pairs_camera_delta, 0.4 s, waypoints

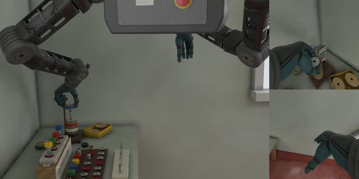R 207 -138 1640, 3 98 22, 33 -21 92, 96, tips 15 -12 123, 21 106 124, 4 106 125, -13 107 122. L -292 65 1697, 17 81 56, 94 4 -35, 49, tips 15 -14 124, 24 -78 125, 6 -79 125, -10 -43 56. Base. Camera 591, -3 -98 -21

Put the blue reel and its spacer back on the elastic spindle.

R: position x=+0 y=+0 z=+0 | L: position x=+0 y=+5 z=+1 grip=-15 thumb thumb_x=+2 thumb_y=-13 thumb_z=-1 index index_x=-1 index_y=+6 index_z=-1 middle middle_x=+0 middle_y=+6 middle_z=-1 ring ring_x=+0 ring_y=+0 ring_z=+0 | base forward=+0 left=+0 turn_left=+0.0
